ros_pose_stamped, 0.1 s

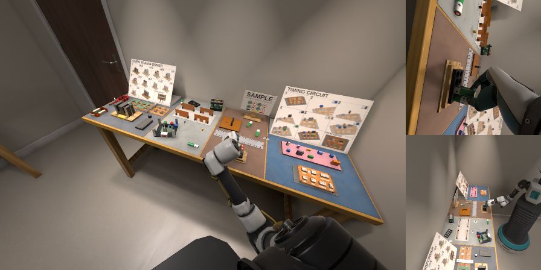R 413 -442 75, -10 -76 -64, 99 -12 -1, 6, tips 15 31 124, 16 60 126, 7 44 63, -10 42 56, -22 41 51. Base. Head -30 38. Camera 106 -47 567, 63 -39 -67, -50 -87 4
pose: {position: {x: 0.4126, y: -0.4418, z: 0.0752}, orientation: {x: 0.677, y: 0.601, z: -0.320, w: 0.279}}
gripper: {position: 0.0057}
thumb: {thumb_x: 0.0149, thumb_y: 0.0312, thumb_z: 0.1241}
index: {index_x: 0.0155, index_y: 0.0595, index_z: 0.1260}
middle: {middle_x: 0.0067, middle_y: 0.0443, middle_z: 0.0635}
ring: {ring_x: -0.0105, ring_y: 0.0423, ring_z: 0.0562}
little: {little_x: -0.0218, little_y: 0.0414, little_z: 0.0513}
base: {forward: 0.0000, left: 0.0000, turn_left: 0.000}
head: {pan: -0.523, tilt: 0.664}

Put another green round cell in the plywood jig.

pose: {position: {x: 0.4124, y: -0.4424, z: 0.0715}, orientation: {x: 0.677, y: 0.601, z: -0.320, w: 0.279}}
gripper: {position: 0.0000}
thumb: {thumb_x: 0.0152, thumb_y: 0.0401, thumb_z: 0.1216}
index: {index_x: 0.0173, index_y: 0.0508, index_z: 0.1237}
middle: {middle_x: 0.0066, middle_y: 0.0443, middle_z: 0.0639}
ring: {ring_x: -0.0107, ring_y: 0.0426, ring_z: 0.0560}
little: {little_x: -0.0214, little_y: 0.0414, little_z: 0.0514}
head: {pan: -0.522, tilt: 0.664}
